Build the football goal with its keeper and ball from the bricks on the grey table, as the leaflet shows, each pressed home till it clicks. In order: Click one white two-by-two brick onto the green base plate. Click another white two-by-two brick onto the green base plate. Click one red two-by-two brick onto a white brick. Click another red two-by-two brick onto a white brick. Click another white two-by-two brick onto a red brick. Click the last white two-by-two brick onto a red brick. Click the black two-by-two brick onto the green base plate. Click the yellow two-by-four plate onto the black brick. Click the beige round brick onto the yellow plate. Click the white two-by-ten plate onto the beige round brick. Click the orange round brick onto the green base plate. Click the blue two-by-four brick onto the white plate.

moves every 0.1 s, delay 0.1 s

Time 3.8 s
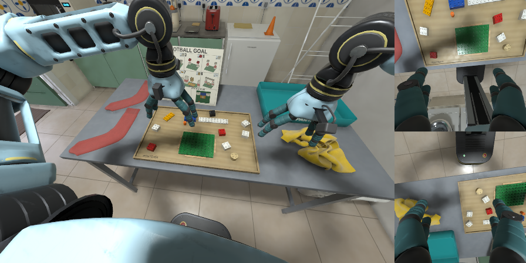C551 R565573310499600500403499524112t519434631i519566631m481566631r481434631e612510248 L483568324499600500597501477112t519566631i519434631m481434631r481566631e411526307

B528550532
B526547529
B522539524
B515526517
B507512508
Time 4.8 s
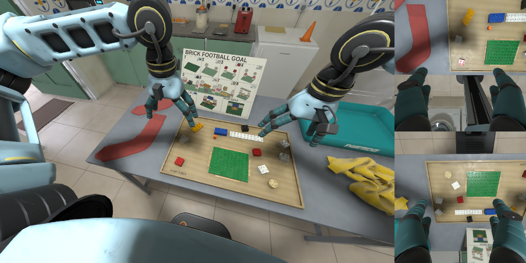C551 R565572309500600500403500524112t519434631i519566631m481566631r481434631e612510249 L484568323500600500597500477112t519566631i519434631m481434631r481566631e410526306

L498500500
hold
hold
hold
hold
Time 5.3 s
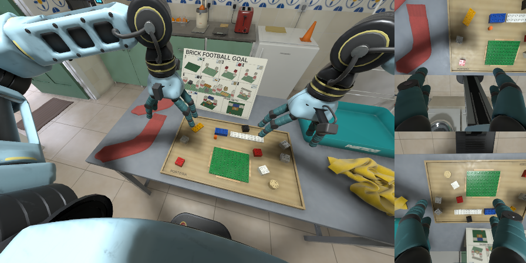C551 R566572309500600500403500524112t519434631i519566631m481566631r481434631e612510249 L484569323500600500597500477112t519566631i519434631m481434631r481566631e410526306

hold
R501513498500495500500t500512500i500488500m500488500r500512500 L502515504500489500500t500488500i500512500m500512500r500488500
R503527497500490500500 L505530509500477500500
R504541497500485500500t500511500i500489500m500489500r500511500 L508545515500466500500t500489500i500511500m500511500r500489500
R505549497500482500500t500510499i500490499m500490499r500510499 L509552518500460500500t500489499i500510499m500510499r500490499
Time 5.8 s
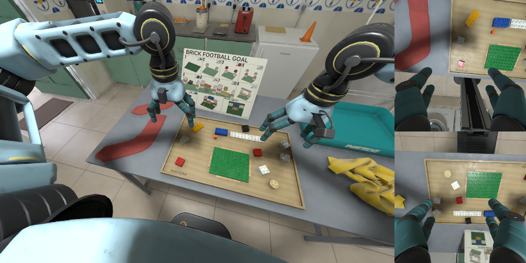C551 R566577309500600500402500518095t519445631i519556632m481556632r481444632e613511249 L485574325500600499599500490096t519555631i519444632m481444632r481556632e411527306

R506553497500480500500t500511500i500490500m500490500r500510500e512528510 L509556519500458500500t500489500i500511500m500511500r500489500
R506556496500479500500t500511500i500489500m500489500r500511500e512531511 L509557518501457500500t500489500i500511500m500511500r500489500
R506557496501479500500t500512500i500489500m500489500r500511500e513536511 L509557518501457500500t500488500i500512500m500512500r500488500
R506557496501480500500t500512500i500489500m500489500r500511500e510533511 L510557519501456500500t500488500i500511500m500511500r500488500
R505552496501481500500t500512500i500489500m500489500r500511500e508532510 L510558519501456499500t500488500i500511500m500511500r500489500
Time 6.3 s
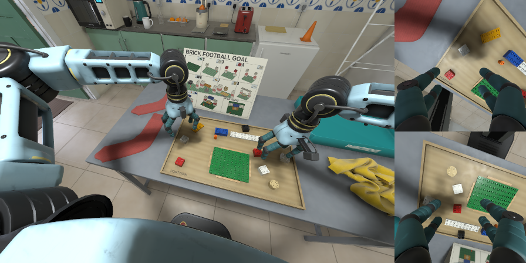C551 R568599308500600499400500491065t519460631i519542631m481542631r481458631e617521253 L488596332499600499589501545065t519539631i519458631m481458631r481542631e415533311

R504546497501483500500t500506500i500489500m500489500r500511500e507531508 L509557518501457499500t500495500i500510500m500510500r500490500
R503536497501487500500t500505500i500494500m500494500r500506500e505526506 L506549514502464499500t500496500i500505500m500505500r500495500
R502527497500491500500t500503500i500495500m500495500r500505500 L504539509502473500500t500499500i500501500m500501500r500499500
R501517498t500503499i500496499m500496499r500504499 L502524504501484500500t500494499i500506499m500506499r500494499
R500511499t500508498i500487497m500487497r500513497 Lt500499500i500501500m500501500r500499500
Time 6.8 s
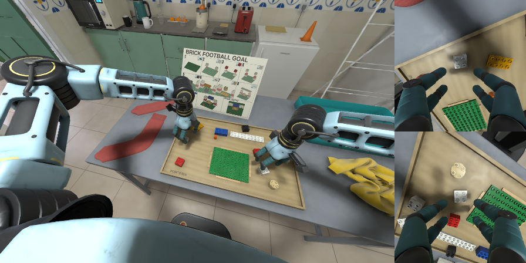C551 R570615307500600500404500471044t519471631i519531632m481531632r481469632e620532256 L491616338500600499556501583047t519531631i519468631m481468631r481532631e421539315

Rt500503499i500496499m500496499r500504499 Lt500496499i500507499m500507499r500493499
R499503499t500499500i500500501m500500501r500500501 Lt500502500i500499500m500499500r500501500
Rt500497501i500504501m500504501r500496501 Li500499500m500499500r500501500
R500501499 Li500498500m500498500r500502500
hold
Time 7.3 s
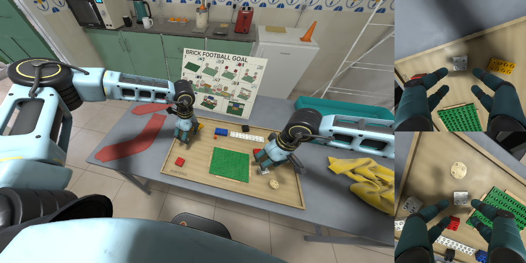C551 R570617307500600500405500470039t519472631i519527631m481527631r481473631e620534257 L491618339500600499553501585043t519530631i519470631m481470631r481530631e422541316

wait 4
R499499498
hold
hold
hold
R499511499501502500500
R498523500501503500500
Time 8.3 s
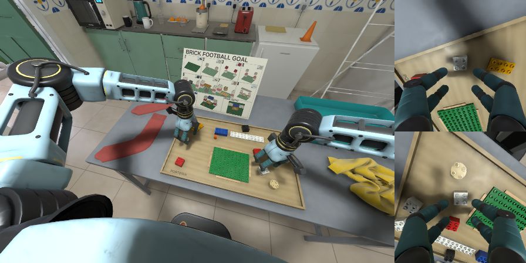C551 R570617307500600500404500470039t519472631i519528631m481528631r481472631e620534257 L491618339500600499553501585044t519530631i519470631m481470631r481530631e422541316

R498528500e499517509
R499524500e500517506
R499515499e501514502 Le501498501
Rt500506500i500494500m500494500r500506500
R499503499t500502500i500496500m500496500r500504500
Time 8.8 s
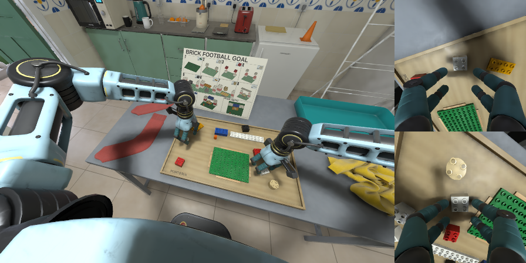C551 R570626307500600500404500473039t519472631i519528631m481528631r481472631e620539259 L491618339500600499553501585044t519530631i519470631m481470631r481530631e422541316

Rt500510498i500484496m500484496r500516496
Rt500505500i500495500m500495500r500505500
R500499499t500501500i500499500m500496500r500504500
Rt500502499i500496499m500499500r500501500
R500499499t500512496i500480493m500484494r500516494
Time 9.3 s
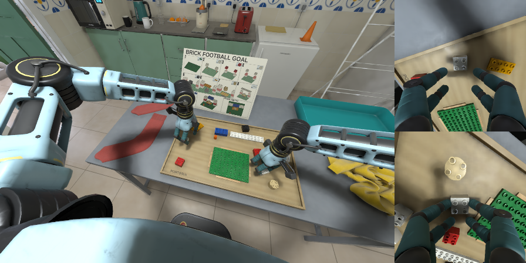C551 R569627307500600500404500473029t519477631i519522631m481518630r481482630e620540259 L491618339500600499553501585044t519530631i519470631m481470631r481530631e422540316

Rt500521492i500468485m500472486r500528486
Rt500523491i500465482m500471484r500529484 L499499499
Rt500524490i500465481m500480488r500520488
Rt500522491i500467483m500483491r500517491
R498496500500496500500t500523491i500465482m500482490r500518490
R495489501500490500500t500524490i500464481m500481489r500519489
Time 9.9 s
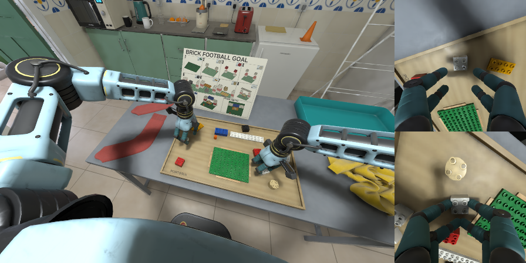C551 R570627307500600500404500473025t519479630i519520630m481505625r481495625e620540259 L491618339500600499553501585044t519530631i519470631m481470631r481530631e422540316

R490484504500480500500
R483483508500470501500m500481488r500519488
R478486511500462501500
R474489513500458501500
R473491513500456500500
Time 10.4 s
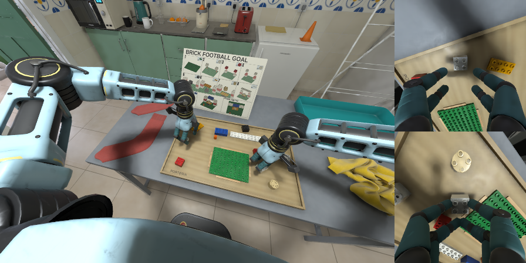C551 R565622309500600500415500447025t519479630i519520630m481505626r481495626e618538261 L491618339500600500553500585044t519530631i519470631m481470631r481530631e422540316

R473493513500456500500e481495523
R473495513500457501500
R475499513500459501500
R480503510501468501500
R487505506501480501500
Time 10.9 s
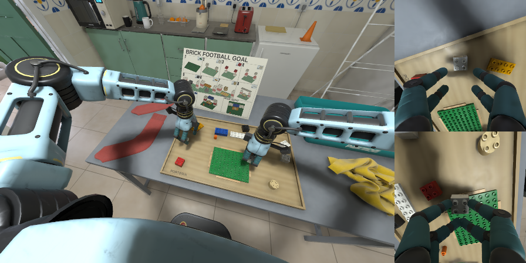C551 R555619315499600499459499409025t519479630i519520630m481505626r481495626e611537270 L491617339500600500553501585044t519530631i519470631m481470631r481530631e422540316

R494506502
R498506500
hold
hold
R500501499
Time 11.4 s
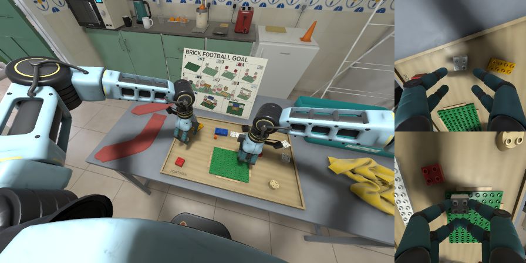C551 R552622316498600499476499403025t519479630i519520630m481505626r481495626e609538273 L491617339500600499553500585044t519530631i519470631m481470631r481530631e422540316

hold
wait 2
R500500499
R500501499
hold
hold
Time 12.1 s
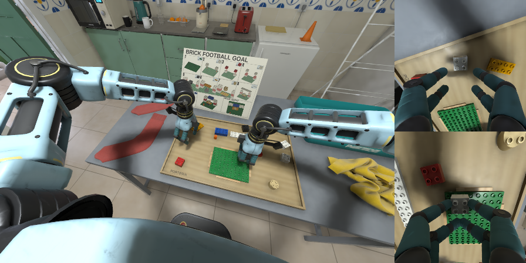C551 R552622316498600499476499403025t519479630i519520630m481505626r481495626e609539273 L491617339500600499553501585044t519530631i519470631m481470631r481530631e422540316

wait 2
R501500499
hold
R501502500
R501503500
R500505499
R500505499
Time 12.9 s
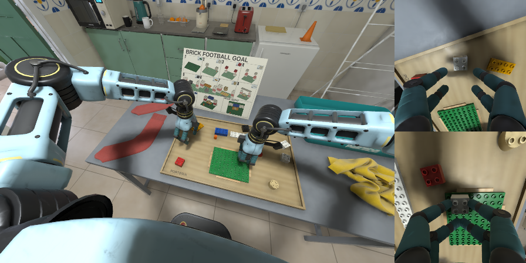C551 R552623317498600500476499403025t519479630i519520630m481505626r481495626e609539273 L491617339500600499553500585044t519530631i519470631m481470631r481530631e422540316

R500506499
R500507499500499501500
R500509499
R500512499
R500511499500500501500
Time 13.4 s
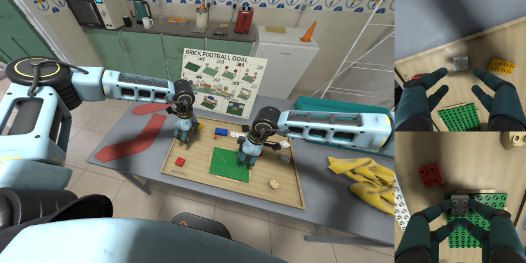C551 R552625317498600500476499403025t519479630i519520630m481505626r481495626e609540274 L491617339500600500553500585044t519530631i519470631m481470631r481530631e422540316

hold
hold
hold
R501505499t500512496i500481493m500490495r500510495 L501512501501498500500
R500502499500500500500t500499500i500499500m500501500r500501500 L500524502501496500500
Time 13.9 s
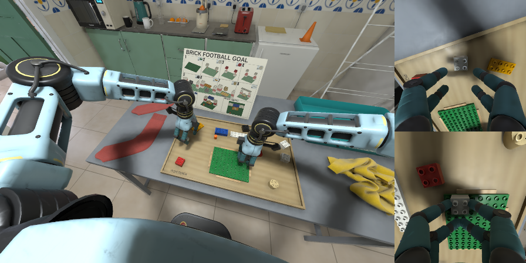C551 R552626317498600500476499403025t519479630i519520630m481505626r481495626e609541274 L491618339500600500553500585044t519530631i519470631m481470631r481530631e422540316

R500500499t500498500i500502500m500502500r500498500 L500529501
R500497499t500496500i500504500m500504500r500496500 L500525500500497500500
R500491499t500492501i500508500m500514502r500485502 L500515499
R501484499500502501500t500497500i500502500m500511502r500489502 Lt500495500i500506500m500506500r500494500
R503478500500513500500t500495500i500505500m500516503r500483503 L499503499t500488500i500512500m500512500r500488500
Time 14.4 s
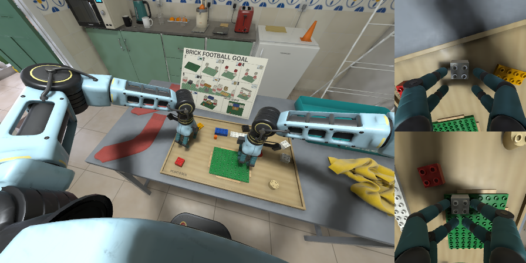C551 R552624317498600499476499403037t519473630i519526631m481513627r481487628e608540273 L491627339500600500549500587044t519530631i519470631m481470631r481530631e423544316

R506475503500525500500t500498501m500512503r500487503
R511476507500536499500t500498501m500510502 Lt500497499i500505499m500505499r500495499
R515479509500539499500m500507502r500494502e503488494 L500500499t500491497i500516495m500515495r500485495
R512487507500530499500m500504501 Lt500483493i500529487m500525488r500475488
R508493504500518500500r500498500 L500499499t500478491i500534483m500530484r500470484
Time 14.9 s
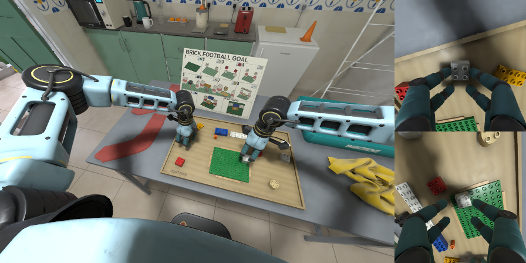C551 R556616319499600500443499418043t519470631i519529631m481528631r481472631e610537271 L491627339500600500549500587027t519521630i519478631m481485629r481515629e423545317

R503497501500507500500 Lm500521488r500479488
Rr500499500 Lt500477491i500534484m500516492r500484492
Lt500478492i500532485m500514493r500486493
Lt500479492
R504499502500507500500 L504495497500499500500t500478491i500535482m500517490r500483490
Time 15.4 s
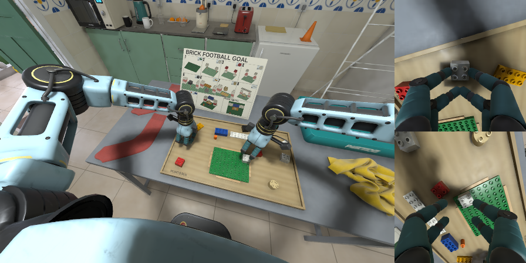C551 R557615320499600500434499425043t519470631i519529631m481529631r481470631e611535270 L491627339500600500549500587025t519520630i519479631m481494626r481505626e423545317

R511498507500521499500 L512488493500497500500t500477490i500537480m500518489r500482489
R518498511500534499500 L528482486500494500500
R523498514500542499500 L548482478500490500500
R525500515500545499500 L565485470500487500500e555493511
R526501515500545499500 L575488466500485500500
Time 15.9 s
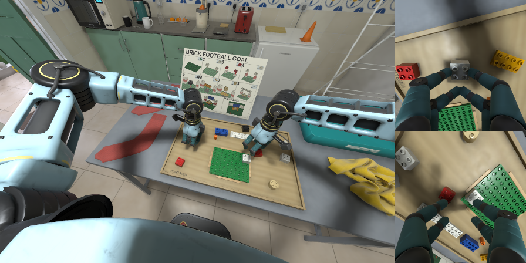C551 R562614324500600500413500452043t519470631i519529631m481529631r481470631e611535269 L501623335500600500543500590025t519520630i519479631m481495626r481505626e428543318

R523505514500542499500 L573493466500485500500
R519508511500536500500e499502502 L566498468500486499500
R512509508500526500500 L549503475500489499500
R506506504501515500500 L529506485
L512507493
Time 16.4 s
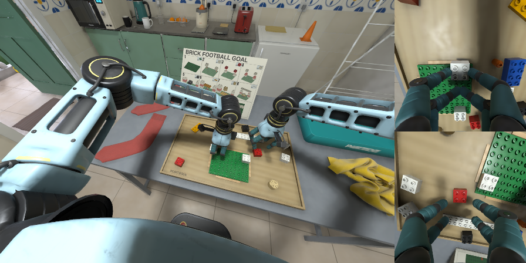C551 R570617329500600499400500500043t519470631i519529631m481529631r481470631e611536269 L526621324499600500525500597025t519520630i519479631m481495626r481505626e452542320

L503506497
L500504499
hold
hold
hold
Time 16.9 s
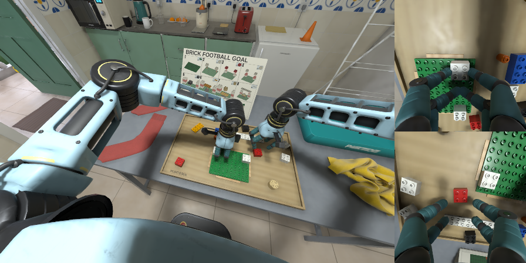C551 R570617329500600500400500504043t519470631i519529631m481529631r481470631e611536269 L529623323500600500524500597025t519520630i519479631m481495626r481505626e456544320

hold
L498501499
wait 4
L500500500499500500500
L500501500498500501500
L500502500
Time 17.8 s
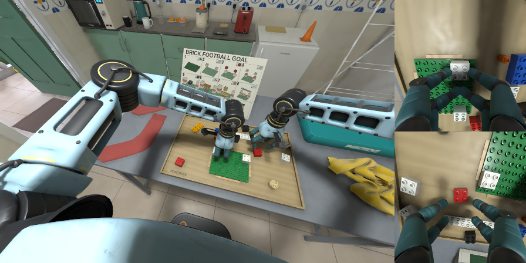C551 R570617329500600500400500503043t519470631i519529631m481529631r481470631e611536269 L528624323500600500524500597025t519520630i519479631m481495626r481505626e456544320

L499504499
L499505499499500500500
L499505499
L499506499
L499507499500500499500
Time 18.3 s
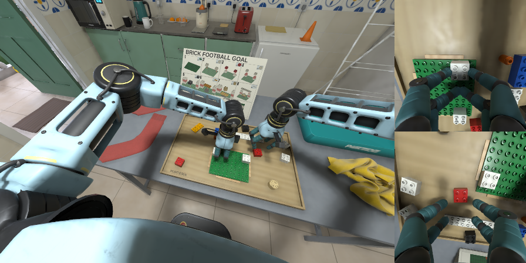C551 R570617329500600500400500503043t519470631i519529631m481529631r481470631e611536269 L528625323499600498524502597025t519520630i519479631m481495626r481505626e456545320

L499510499
L499513499500500498500
L499511499
hold
hold
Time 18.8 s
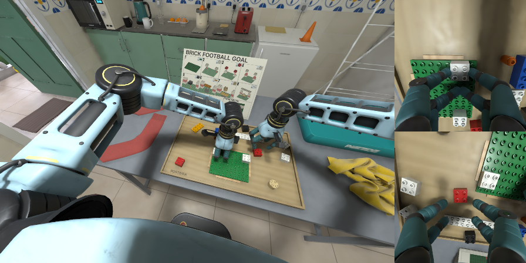C551 R571617329500600500400500503043t519470631i519529631m481529631r481470631e612537270 L529627324500600498524502597025t519520630i519479630m481495626r481505626e457546321

hold
R500513503499501500500 L499506499499500500500t500488496i500520493m500509495r500491495
R500525505 L499502499t500501500i500501500m500499500r500499500
R500530505 L499500499500500500500t500502500i500498500m500498500r500502500
R499525503 L499498500500500500500t500504500i500496500m500496500r500504500
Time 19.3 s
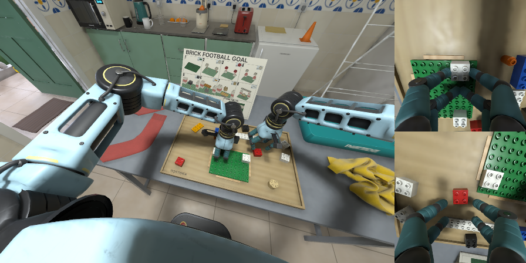C551 R571622330500600499400500504043t519470631i519529631m481529631r481470631e611538271 L529627323499600498524502597027t519521630i519478630m481493626r481506626e457546321

R499515500 L499492499t500508501i500493500m500487502r500514502
R499508498t500506500i500495501m500494500r500506500 L497485498t500504501i500498500m500490503r500511503
Rt500512500i500489501m500488500r500512500 L488474495500502499500t500505501i500495500m500484504r500517504
R499502499i500489501r500512500 L476465492500504499500m500487503r500513503
Rt500504499i500494499m500494499r500506499 L458467488500506500500m500489502r500511502
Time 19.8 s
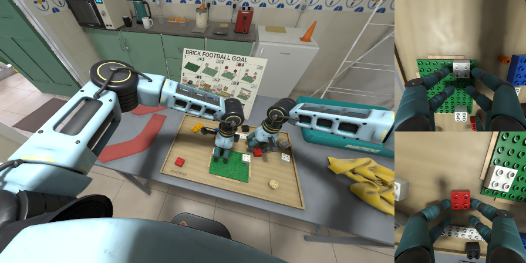C551 R570627330500600499400500504030t519478631i519524631m481523631r481477631e609541272 L527622322499600498525502597040t519528631i519472631m481479629r481521629e455544320

R499500500t500509496i500484494m500485494r500515494 L447474484501507500500
Rt500517493i500473488m500476489r500524489 L455486486500506500500m500496501r500504501
R499499500t500518493i500473488m500477489r500523489 L472493491
Rt500518493i500473487
Rt500516493i500474488m500491495r500509495
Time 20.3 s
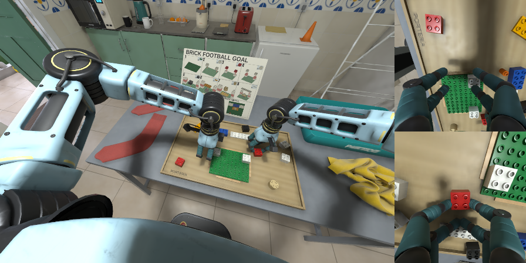C551 R571628331500600499400500504025t519480630i519521631m481506626r481494626e610541272 L512614318501600499532501595043t519529631i519470631m481471631r481529631e439538320

Rt500515494i500475489m500492496r500508496
Rt500515495i500476490m500493496r500507496
R499493498t500520492i500469485m500485492r500514492 L487499495500502500500
R499482498500501500500t500522491i500467483m500484490r500516490 L466497489501504500500
R491470494500505500500t500524490i500464481m500481489r500519489 L446498483501506500500e449494487
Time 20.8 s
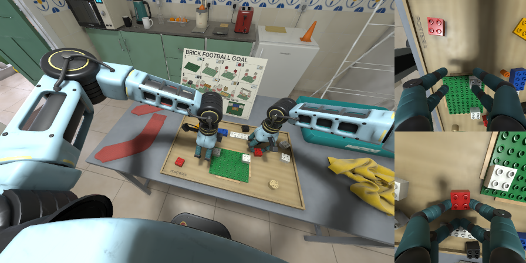C551 R570627330500600499400500504025t519480630i519521631m481505626r481494626e609541272 L510613317500600498533502594043t519529631i519470631m481470631r481530631e437538319

R478460487499511500500 L434501479501508500500
R465466480499515501500 L440507481500507500500
R459483476499516501500 L457514485500506500500
R465500478499513501500 L476515492
R478509486 L490512496
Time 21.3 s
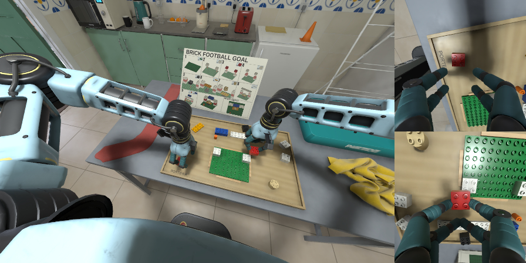C551 R561616325499600499402500520025t519480630i519521631m481505626r481495626e610535271 L490615311501600500541500591043t519529631i519470631m481470631r481530631e417537313

R490509493
R497507497
R499504498
R500502498
hold
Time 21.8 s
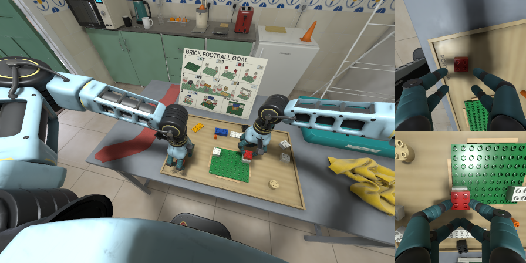C551 R557619322499600499403499524025t519480630i519521631m481505626r481495626e608536273 L488618310500600500542500591043t519529631i519470631m481470631r481530631e415539312

hold
R500500499
hold
R500500499
R500501499
hold
R500501499
hold
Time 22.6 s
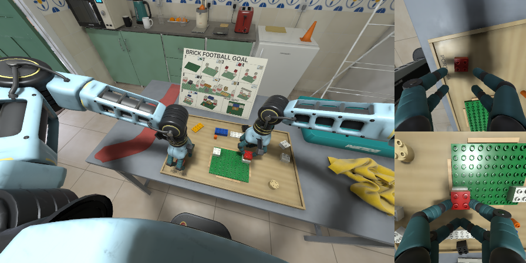C551 R557619322499600499403499524025t519480630i519521631m481505626r481495626e608536273 L488618310500600500542500591043t519529631i519470630m481470631r481530631e415539312

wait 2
R500501499496500502500
R501502499493500503500
R501502499493500503500
R500502499
R500502499
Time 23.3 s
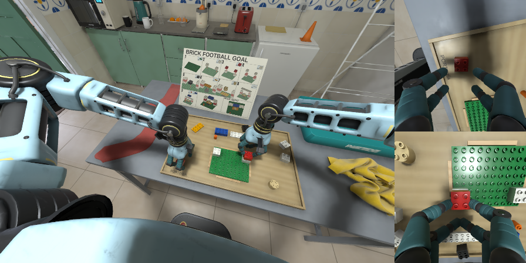C551 R557620322497600493403498524025t519480630i519521631m481505626r481495626e608537274 L488618310500600500542500591043t519529631i519470630m481470631r481530631e415539312

R500503499e497500503
R500505499e498500502
R500507499e497501503
R500510499501500500500
R500512498502500500500
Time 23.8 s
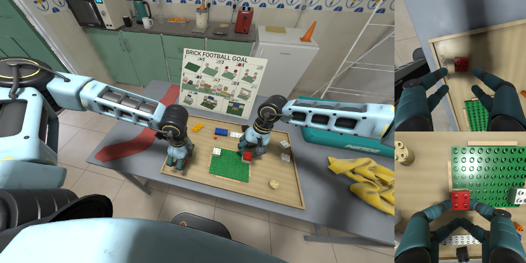C551 R557621322496600492403498524025t519480630i519521631m481505626r481495626e607538274 L488618310500600500542500591043t519529631i519470631m481470631r481530631e415539312

R500510498
hold
hold
hold
R500506499500500499500t500512496i500481493m500490495r500510495 L502512501
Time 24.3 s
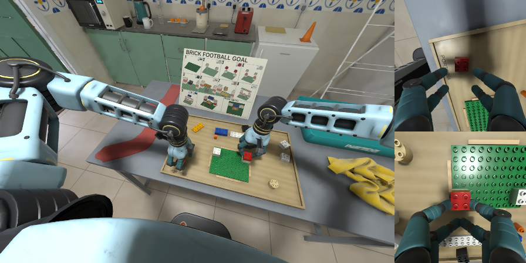C551 R557622323496600493403497524024t519480630i519521631m481505626r481495626e607538275 L488618311500600500542500591043t519529631i519470630m481470631r481530631e415539313

R500502499499500500500t500500501i500500501m500499500r500499500 L503524502
R500501499t500498500i500502500m500502500r500498500 L502529502
R500498499t500496500i500504500m500504500r500496500 L501525501500499500500
R500491499t500492500i500508500m500515502r500487502 L500515499
R501480499t500497501i500502500m500510503r500490503 L500508498t500495501i500505501m500506500r500494500
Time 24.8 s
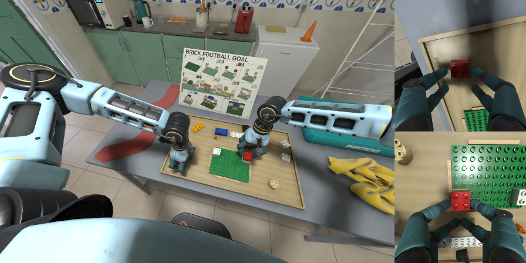C551 R557622322495600491403498524031t519477630i519525631m481508626r481491626e607538274 L488626311500600499542501591043t519529631i519470630m481470631r481530631e417542314

R507463501501494499500t500494501i500505500m500516503r500484503 Lt500489501i500511501m500512500r500488500
R516451505502487499500t500497501i500502500m500513503r500487503 L500502499t500489500i500511500m500512500
R536457513503478499500m500511502r500489502 Lt500496499i500505499m500505499r500495499
R551473519503475499500i500501500m500507501 L500500499t500490496i500516495m500515495r500485495
R546489516502479499500r500496501 L500499499t500483493i500526489m500523489r500476489
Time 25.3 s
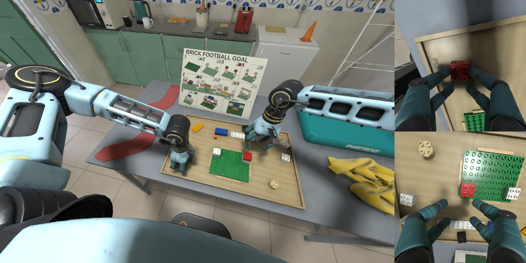C551 R563608325497600493400498510043t519470631i519529631m481527631r481473631e610533271 L489628311500600499541500591029t519522631i519477631m481481631r481519631e418544314

R529497510m500502500 Lt500481492i500529487m500525488r500474488
R512499503 Lt500480493i500530487m500518491
Lt500482494i500528488m500512495r500489495
Lt500483494m500510495r500490495
Lt500484495i500526490m500509496r500491496
